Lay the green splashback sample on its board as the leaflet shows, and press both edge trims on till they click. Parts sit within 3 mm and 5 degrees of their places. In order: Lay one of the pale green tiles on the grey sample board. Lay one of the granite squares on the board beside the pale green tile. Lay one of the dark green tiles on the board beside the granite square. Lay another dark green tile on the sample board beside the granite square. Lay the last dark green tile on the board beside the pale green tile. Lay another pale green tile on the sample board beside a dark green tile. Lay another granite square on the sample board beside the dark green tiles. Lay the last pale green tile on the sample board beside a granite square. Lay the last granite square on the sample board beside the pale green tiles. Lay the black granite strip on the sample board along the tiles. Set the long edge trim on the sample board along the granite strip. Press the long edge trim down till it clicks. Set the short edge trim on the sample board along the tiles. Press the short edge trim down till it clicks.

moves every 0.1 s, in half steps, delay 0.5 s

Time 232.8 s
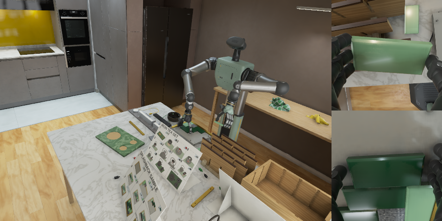C529 R563765650496600498439499579115t500434645i523567646m500566646r477567647e562659717 L623709590467587464457520588098t500563645i523447646m500447646r477447647e712630589

R497490509511504509500
R489494518
R484496527
R481498532
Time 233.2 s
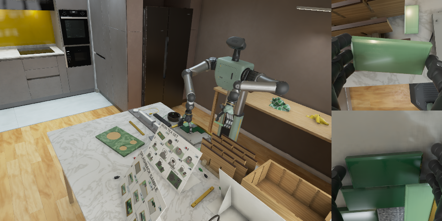C529 R564765650493600501440495579115t500433645i523565647m500565646r477565647e563659715 L622709590467587464457520588098t500563645i523447646m500447646r477447647e712630588

R484498529t500502500
R487498523
R491498518
Rt500501501
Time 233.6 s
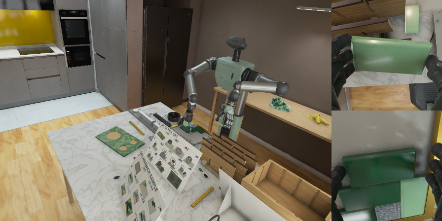C529 R562763652488599508442486580115t500433645i523565647m500565646r477565647e566658711 L623709589467587464457520588098t500563645i523447646m500447646r477447647e712630588

Rt500503501
R503498501
R505500496t500504501
R505500496t500504501
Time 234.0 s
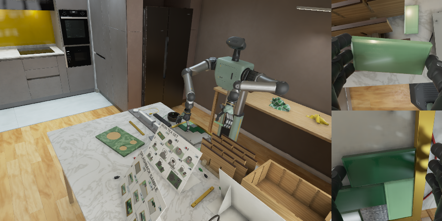C529 R559763658488599508442487580115t500432644i523565647m500565646r477565647e562657716 L622709590467587464457520588098t500563645i523447646m500447646r477447647e712630588

hold
hold
Rt500502501
R499492504
